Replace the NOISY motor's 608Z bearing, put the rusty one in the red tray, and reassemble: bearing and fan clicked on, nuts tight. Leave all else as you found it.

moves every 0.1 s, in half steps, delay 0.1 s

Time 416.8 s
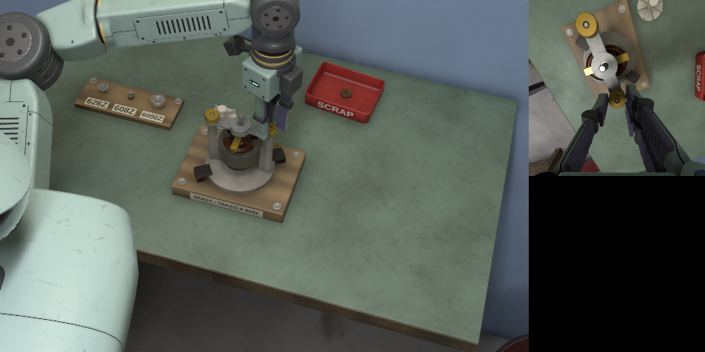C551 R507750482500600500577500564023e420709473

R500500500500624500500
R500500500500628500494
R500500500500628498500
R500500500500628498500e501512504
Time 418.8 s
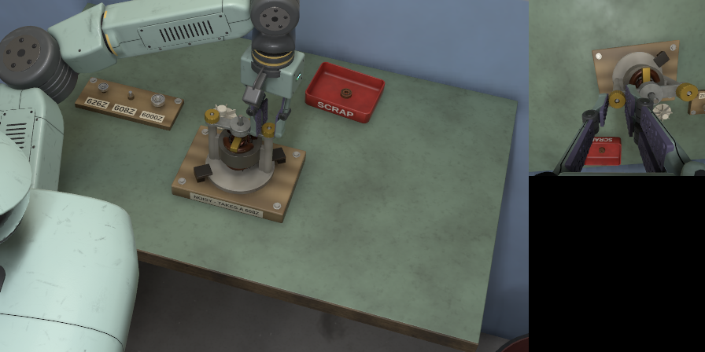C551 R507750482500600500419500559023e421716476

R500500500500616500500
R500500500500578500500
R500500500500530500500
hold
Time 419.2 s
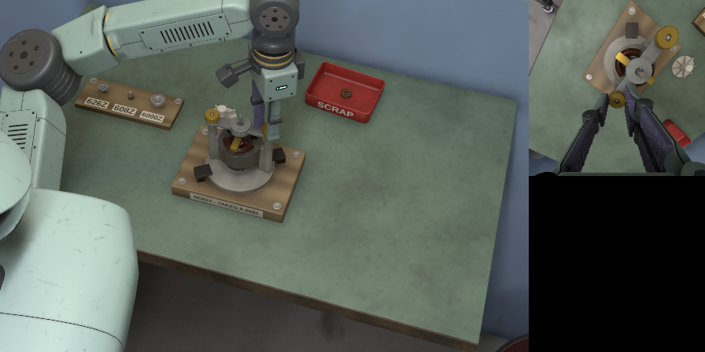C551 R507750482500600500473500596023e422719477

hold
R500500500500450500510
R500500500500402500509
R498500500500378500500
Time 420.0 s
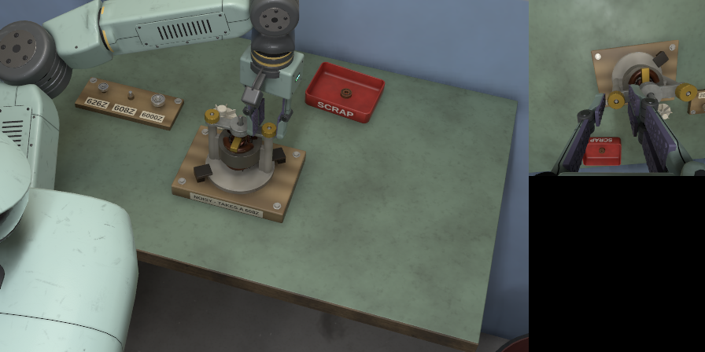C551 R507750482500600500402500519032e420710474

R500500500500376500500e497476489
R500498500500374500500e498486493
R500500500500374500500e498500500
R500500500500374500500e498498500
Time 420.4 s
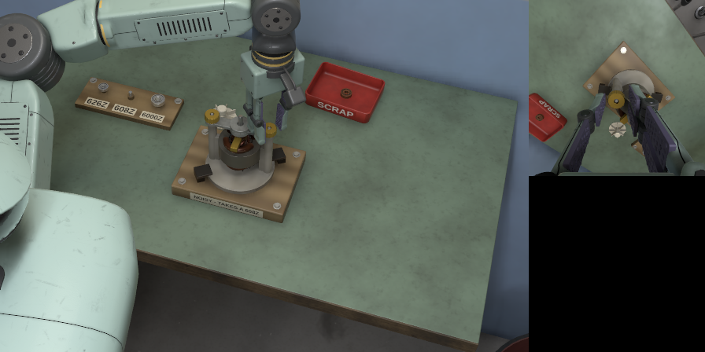C551 R507750482500600500417500445032e419707472

R500500500500374500500e500504502
R500500500500376500500e498498500
R500500500500372500500e500502500
R500500502500376500500e499496498
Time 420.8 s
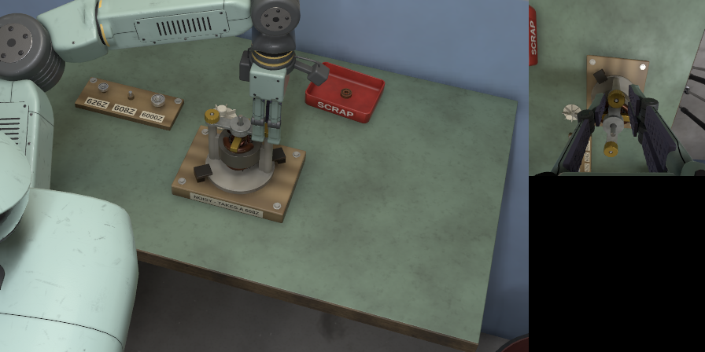C551 R507750482500600500491500400032e419707472

R500500500500374500500e500502500
R500498500500372500500e500498500
R500500500500372500500e501502502
R500500500500374500500e500498500
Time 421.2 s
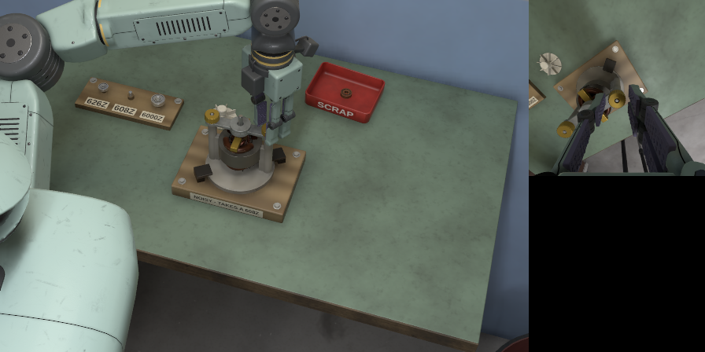C551 R507750482500600500572500430032e419707472

R500502500500374500500e500502500
R500500500500376500500e500498498
R500500500500374500500e502500500
R500498500500376500500e500496498
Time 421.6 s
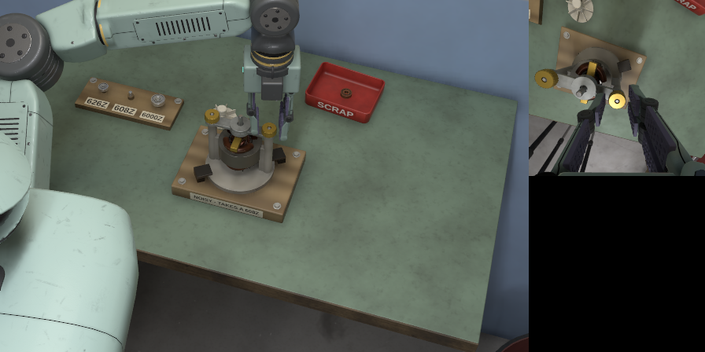C551 R507750482500600500597500524032e419706472

R500500500500376500500e501492496
R500500500500376500500e500496498
R500500500500384500500
R500500500498424500500
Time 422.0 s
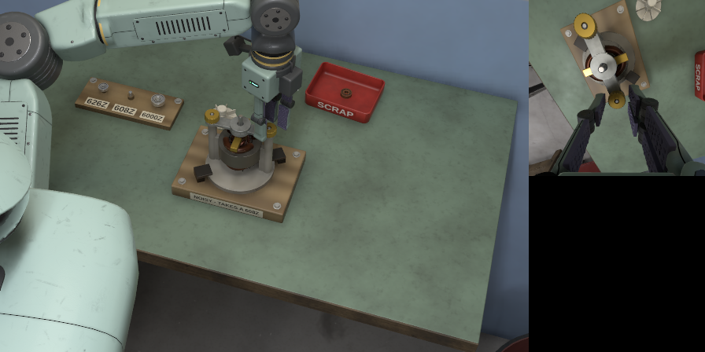C551 R507750482500600500543500590032e419705471

R500500500498470500500
R500500500500494500500
hold
hold
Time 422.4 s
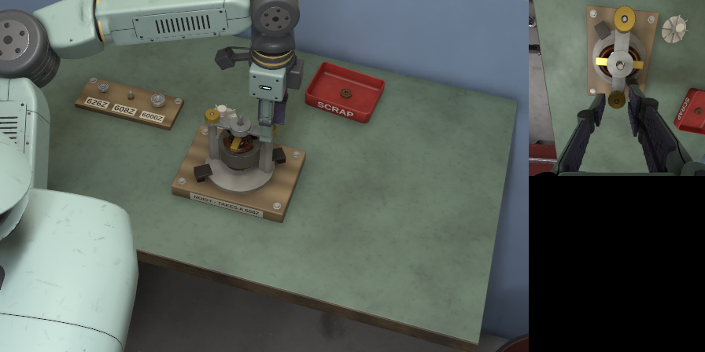C551 R507750482500600500521500598032e419703471

R500500500500546500468
R500500500500592500500e506536518
R500500500500614500500
R500502500500616500500
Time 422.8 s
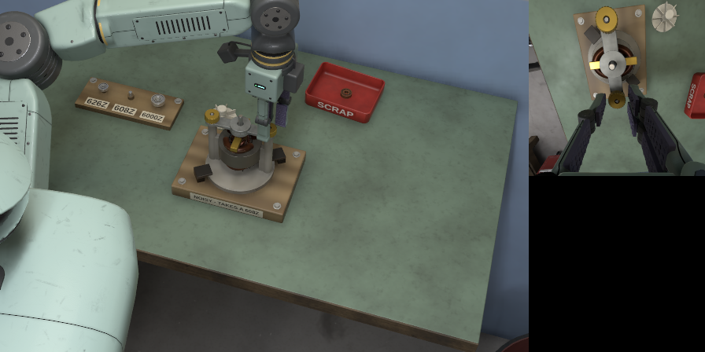C551 R507750482500600500558500581025e419709473

R500502500500614500500
R500500500500614500500
R500500500500616500500
R500500500500614500500e501512504
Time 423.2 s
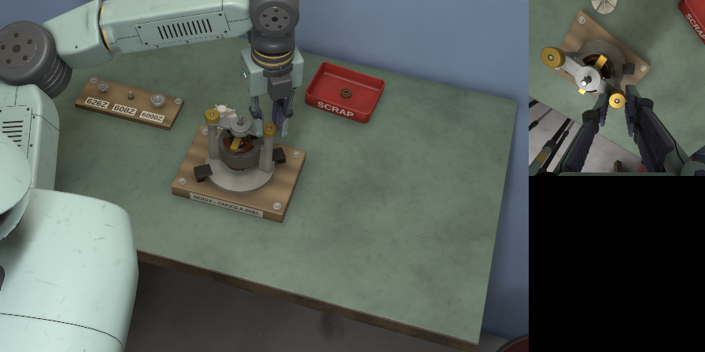C551 R507750482500600500599500512023e421715476

R500500500500614500500
R500500500500614500500e501506502
R500500500500616500500e499494498
R500500500500618500500
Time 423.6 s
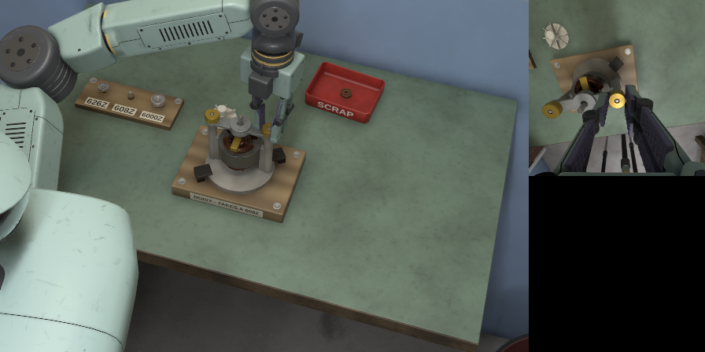C551 R507750482500600500577500436022e421715476

R500500500500616500500e498500500
R500500500500616500500e498498500
R500500500500612500500e498498500
R500500500500616500500e497494497
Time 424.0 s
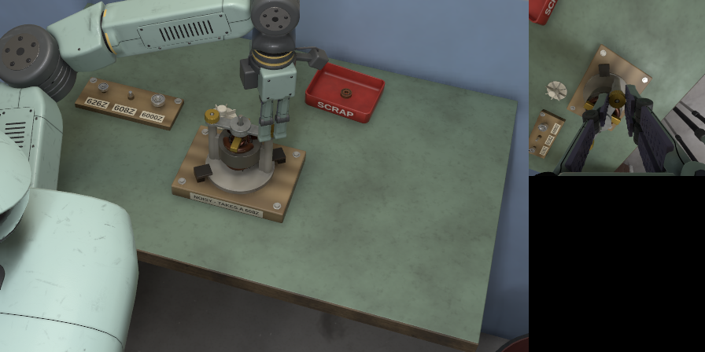C551 R507750482500600500517500401022e421715476

R498500500500616500500
R498500500500616500500e498500500
R498500500500616500500e498498500
R498500500500614500500
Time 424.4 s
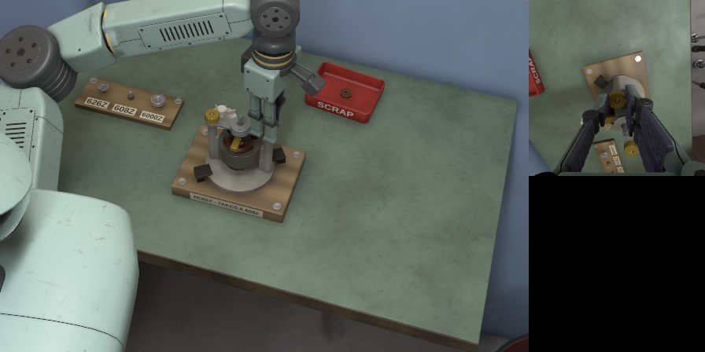C551 R507750482500600500431500428022e421715476

R498500500500594500500e498500500
R498500500500576500500e495490497
R498500500500568500500
R498500500500568500500
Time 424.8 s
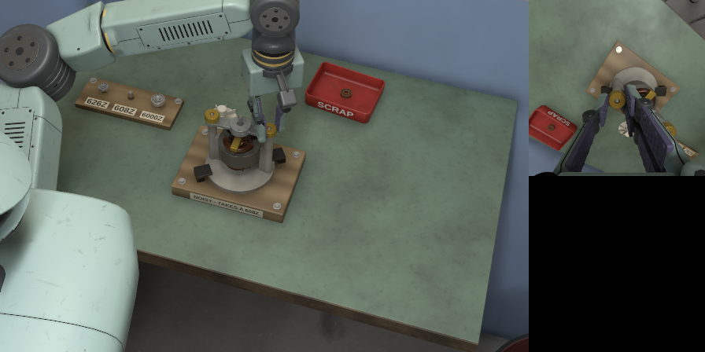C551 R507750482500600500403500476023e421715475

R498500501500566500500
R500500502500564500500e500496498
R498500500500566500500e497484495
R498500500502562500500
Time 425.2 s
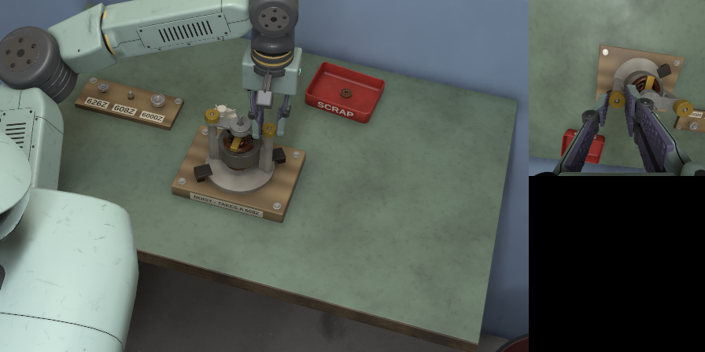C551 R507750482500600500404500526023e421715476

R498500501502540500500
R500500502500518500500
hold
hold
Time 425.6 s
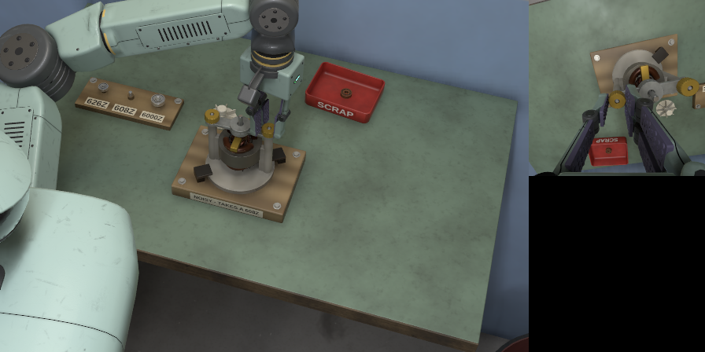C551 R507750482501600500412500548023e421715476

R500500502500520500500
R500500502500540500500
R498500500500550500500e502502500
R498500500500546500500e496482493
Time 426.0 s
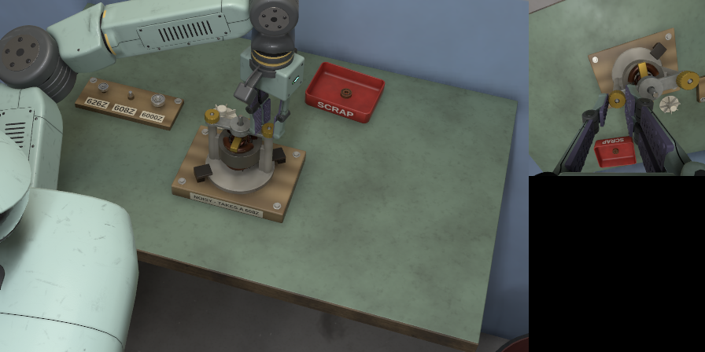C551 R507750482501600500419501559023e421716476

R500500500502530500500
hold
hold
R500500502500504502511
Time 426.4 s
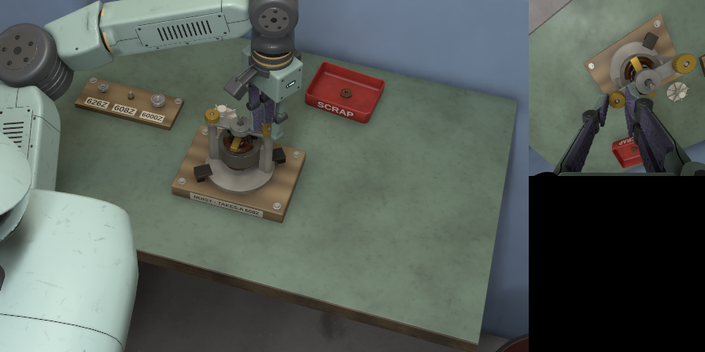C551 R507750482501600500433500574022e420714475

hold
hold
hold
hold
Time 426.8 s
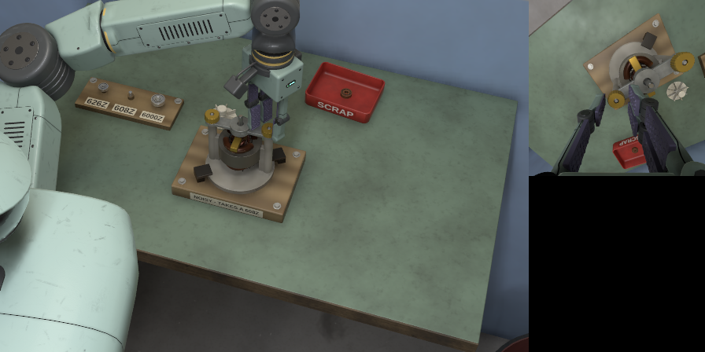C551 R507750482500600500434500575034e421714475

hold
R499484498506494493506
R499468498512486486500
R494458500522474477500
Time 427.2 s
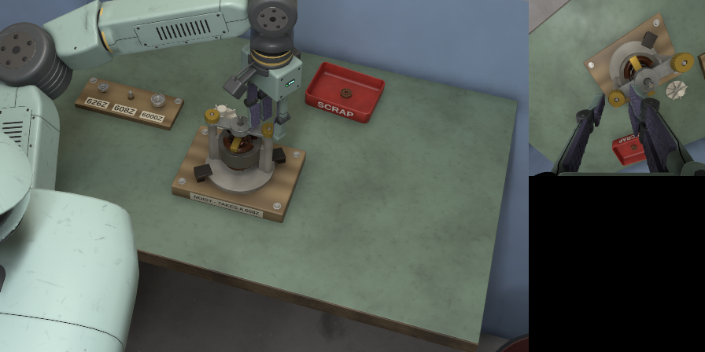C551 R507748482503600502432500574036e420714475

R487464509529460468500
R477474527530446462500
R469488548522438462500e421510488
R463498565516434461500e429536496
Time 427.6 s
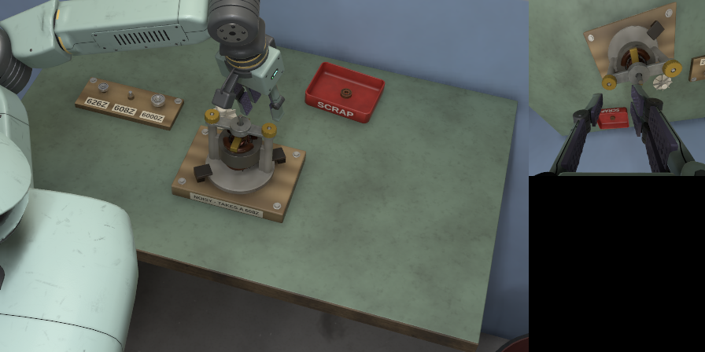C551 R504742486520594526413505549040e407709471

R459506572510432461500e435540496
R459512572501430463500
R462520569492428465500
R473530559478432474500
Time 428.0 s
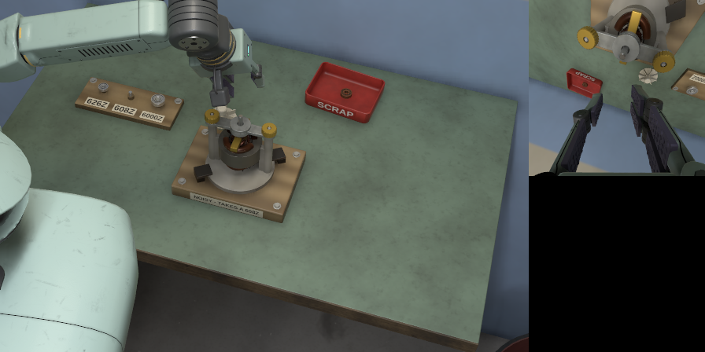C551 R495744502527586543405531498040e391717470

R476540552466430481500
R483544541460432488500
R484546537461432492500
R487546536462432496500
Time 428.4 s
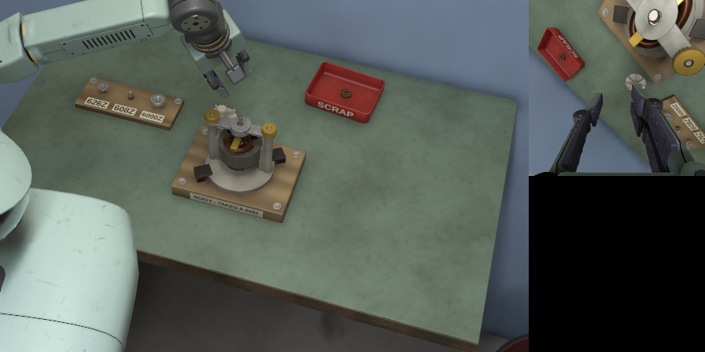C551 R491751510520592533420535451040e393719471

R484548537461430500500e542502515
R487548536466434504500e542502513
R487550534469438507500
R492556525473452510500
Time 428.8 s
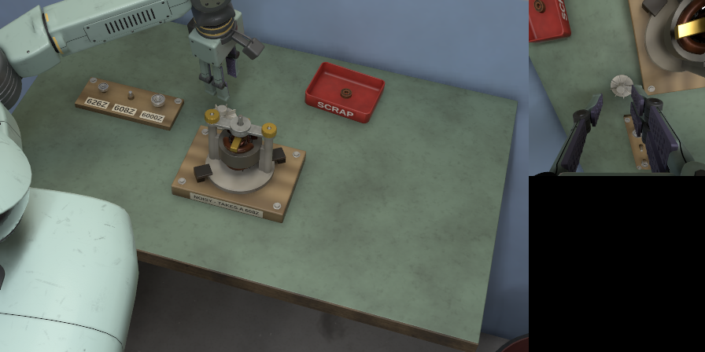C551 R488761518508599514454516413040e401720474

R494560517477470511500
R498554508485486509500
R499540504493496504500
R500522500
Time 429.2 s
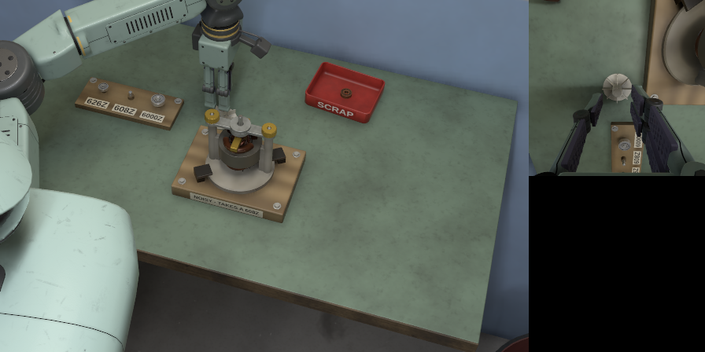C551 R487773521500600500471500404040e409725477

R500508500
hold
hold
R500508500500500500493
R500518500
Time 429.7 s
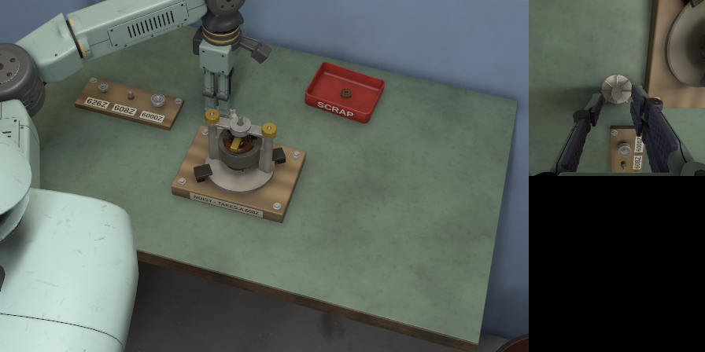C551 R487775521500600500471500404040e409727478

R500526500
R500526500
R498524500
R498520500
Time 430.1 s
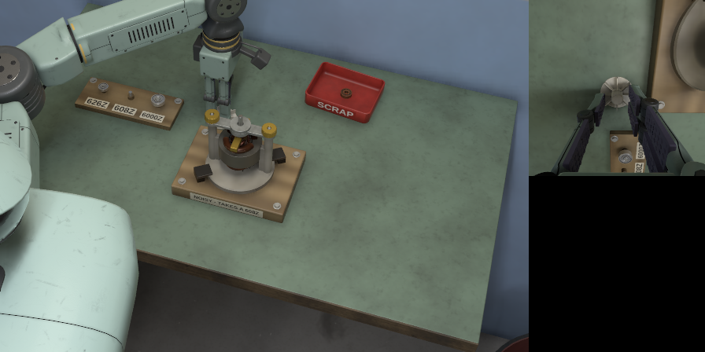C551 R487780521500600500471500404033e408729478

hold
R500502500
hold
R500500500
R500500500500500500467
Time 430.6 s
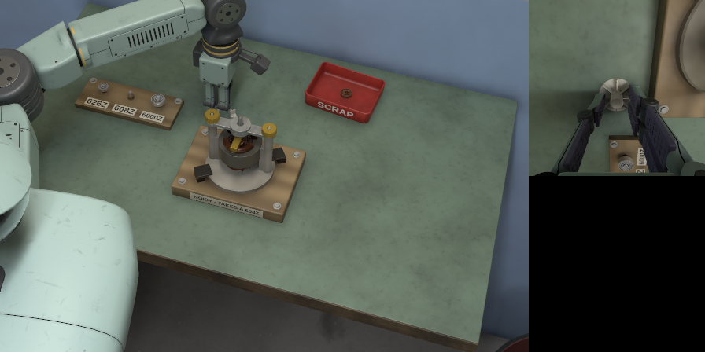C551 R487782521500600500471500404033e408730478

hold
hold
hold
hold
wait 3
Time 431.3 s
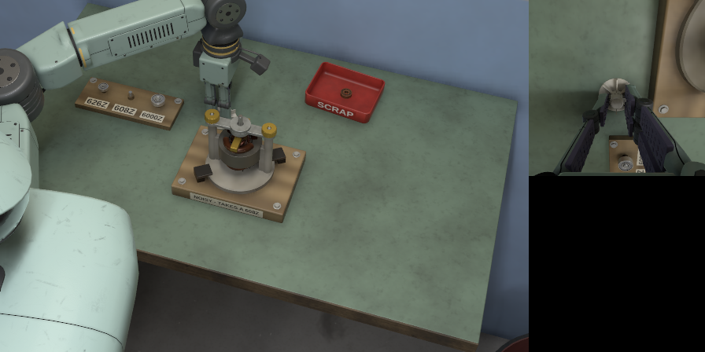C551 R487782521500600500471500404016e408730478

hold
hold
hold
hold
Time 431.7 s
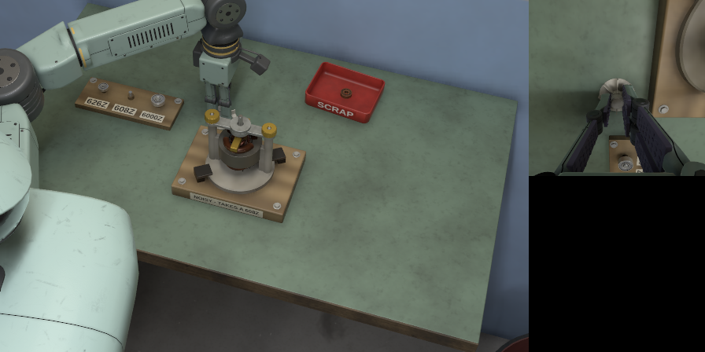C551 R487782521500600500471500404015e408730478

hold
hold
R500480500
R500456500
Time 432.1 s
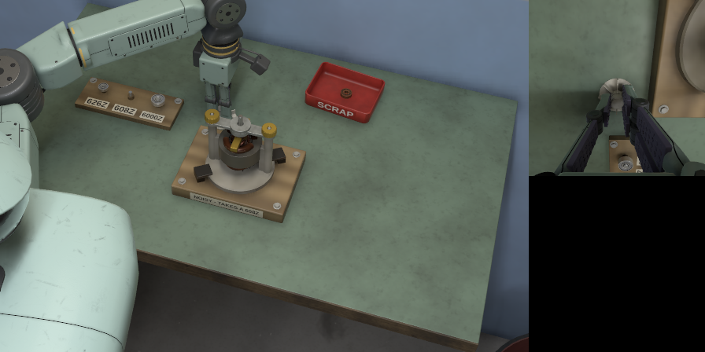C551 R487781521500600500471500404015e408729478

R502430492
R504418483
R510406468
R511406455
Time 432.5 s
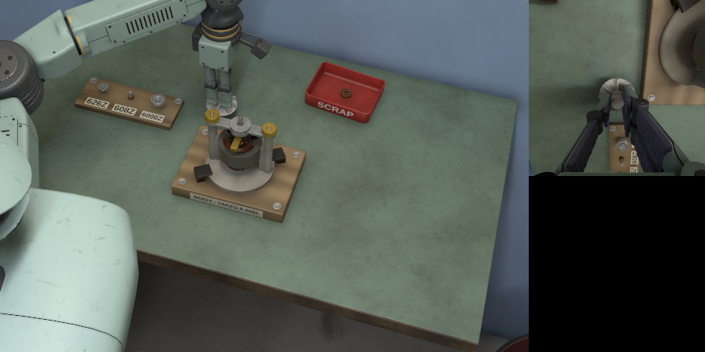C551 R487769519500600500471500404015e409723477

R513404448
R514404444500500500500
R516410438
R518418430
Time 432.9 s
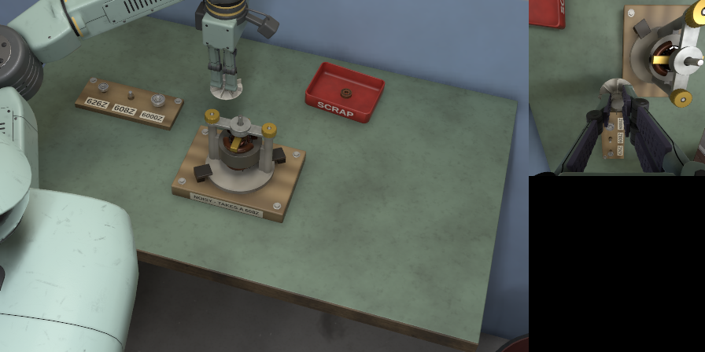C551 R490747508500600500471500404015e411711473

R520438421
R521464417
R519490426
R515508442
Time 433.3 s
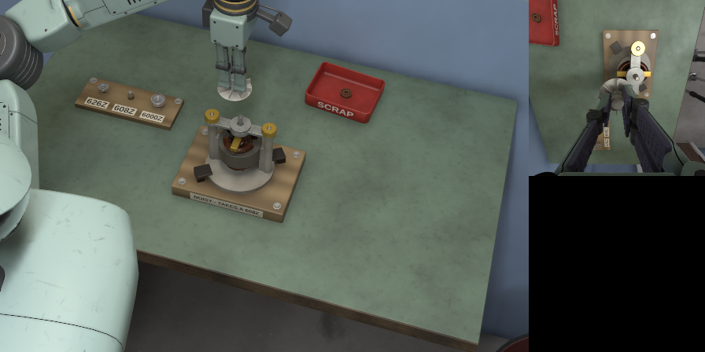C551 R494736491500600501471501404015e412704470

R508524469
R502530490
R500522500
hold
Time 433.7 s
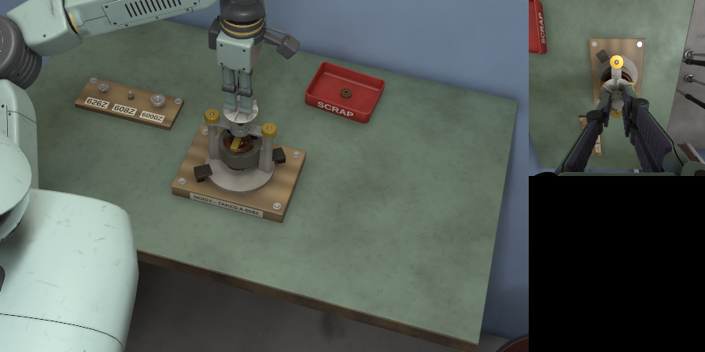C551 R496740486500600500471500404015e411706471

R500500500
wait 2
R500504500
R500508500
R500512500
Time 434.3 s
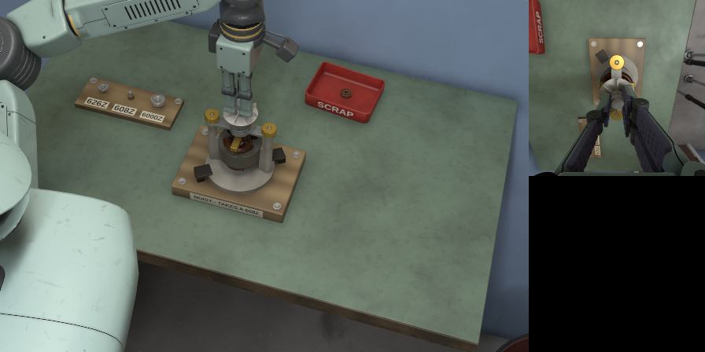C551 R496741486500600500471500404015e411706471

R500512500
R500512500
R500512500
R500516500
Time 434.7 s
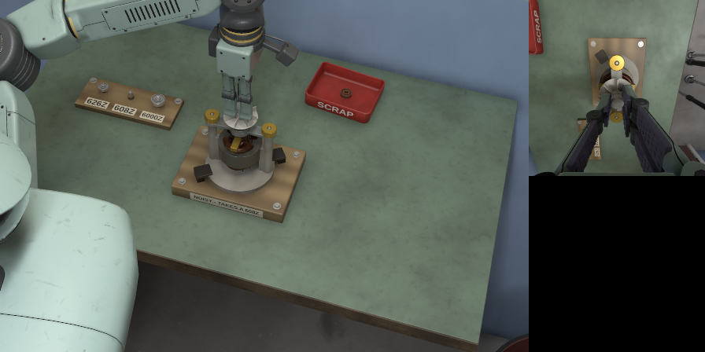C551 R496742486500600500471501404015e410707471

R500500500
hold
hold
R500500500
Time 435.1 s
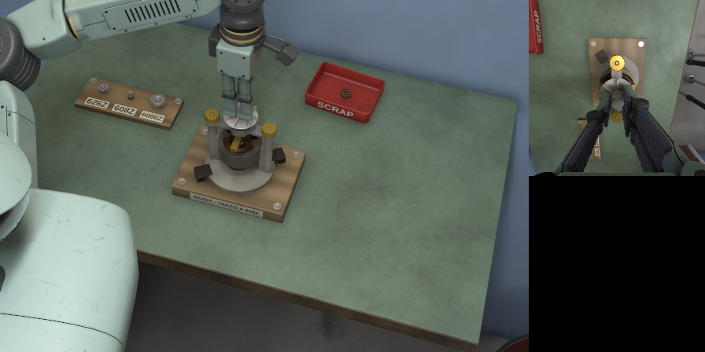C551 R496743486500600500471500404015e410707471

hold
hold
R500502500
R500504500
R500508500
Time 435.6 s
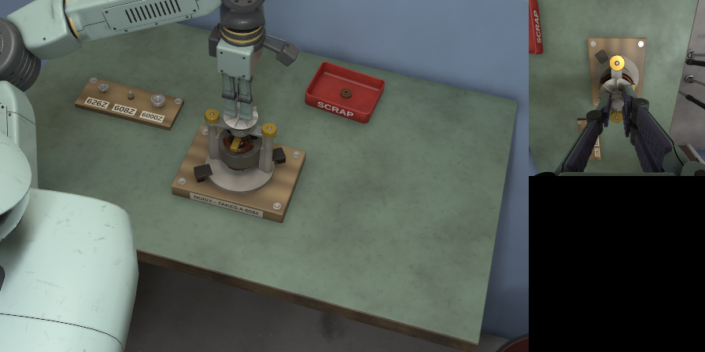C551 R496743486500600500471500404015e410707471

R500510500
R500514500
R500518500
R500512500
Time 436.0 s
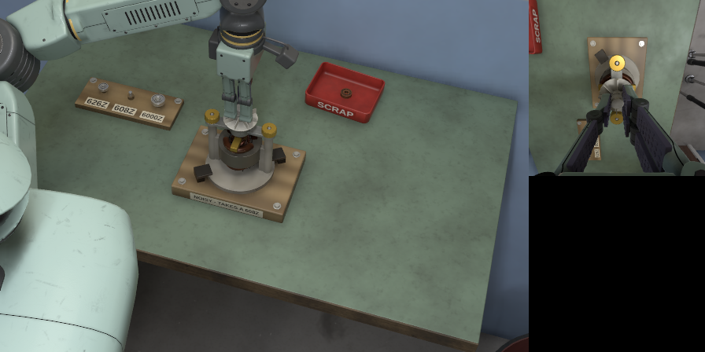C551 R496745486500600500471500404015e410708472

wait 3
R500504500
R500510500
R500514500
R500518500
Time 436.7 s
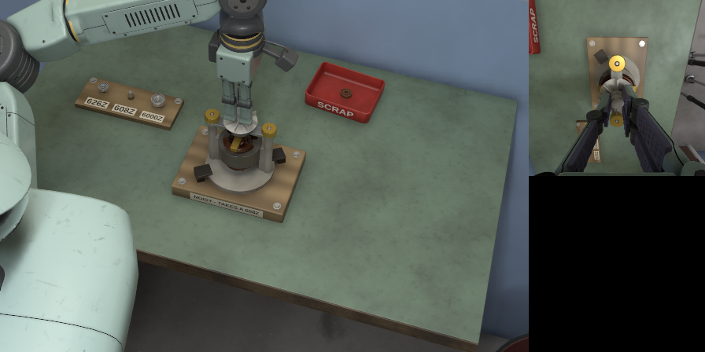C551 R496745486500600500471500404015e410708472

R500524500
R500526500
R500532500
R500536500
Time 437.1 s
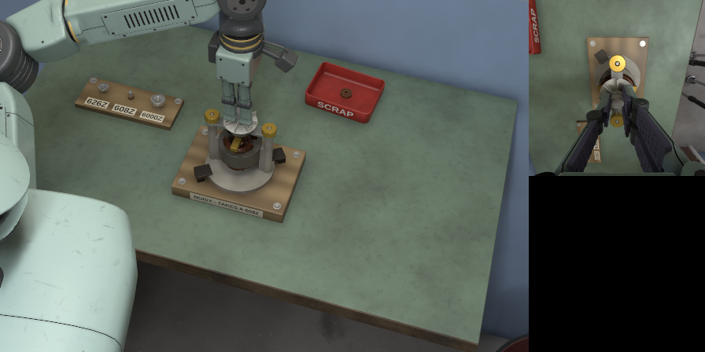C551 R496746486501600501471501404015e410709472

R500542500
R501502502
R502500500498500501500
hold
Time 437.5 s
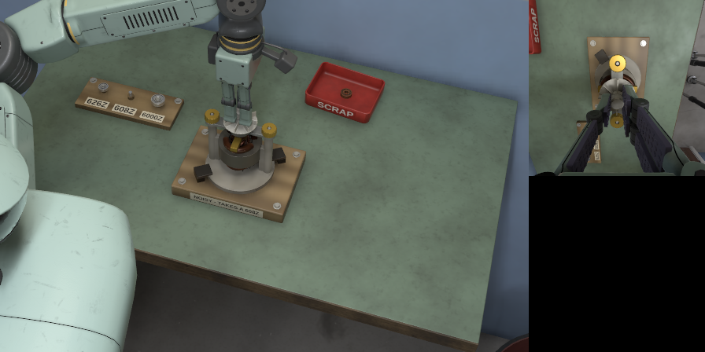C551 R496746486500600501471501404015e410709472

hold
R502500500
hold
R500498498
R500496498
hold
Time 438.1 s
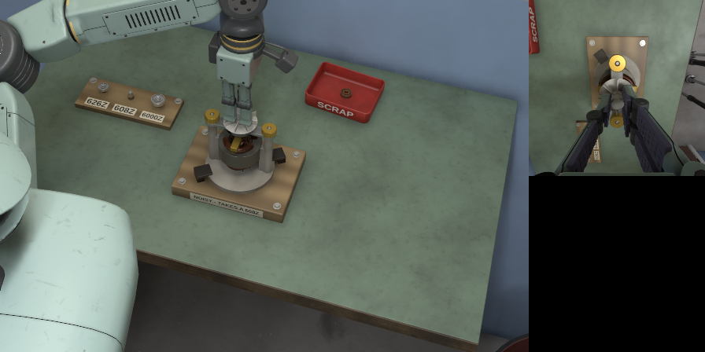C551 R496746486500600500471500404015e410709472

hold
R500500500
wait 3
R500500500500500500517
hold
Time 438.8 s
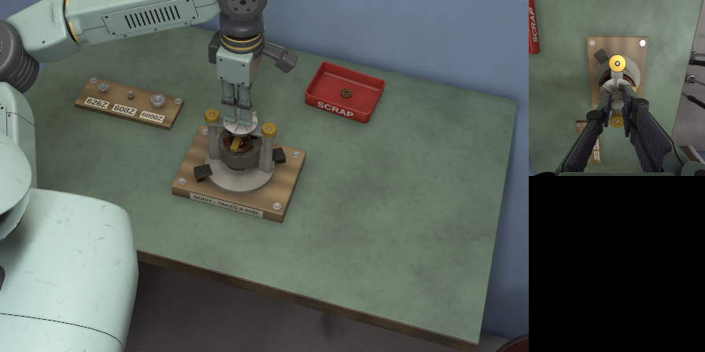C551 R496746486500600500471500404015e410709472

hold
R500500500
hold
hold
